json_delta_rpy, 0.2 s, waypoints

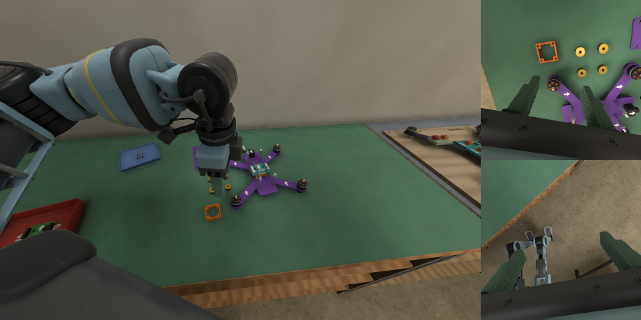R 365 -339 206, 0 0 -100, 0 -100 0, 110. L 427 142 98, 0 -1 -100, 98 21 0, 60. Base. Head 19 44. Camera 217 27 385, 68 24 -69, 33 -95 0

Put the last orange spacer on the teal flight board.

{"right": {"position": {"x": 0.0, "y": 0.0, "z": 0.1}, "rotation": {"roll": -0.1, "pitch": 0.0, "yaw": 0.0}}, "left": {"position": {"x": -35.5, "y": 17.3, "z": -16.0}, "rotation": {"roll": 0.4, "pitch": 0.6, "yaw": 20.5}}, "base": {"forward": -0.1, "left": 0.0, "turn_left": 0.0}}
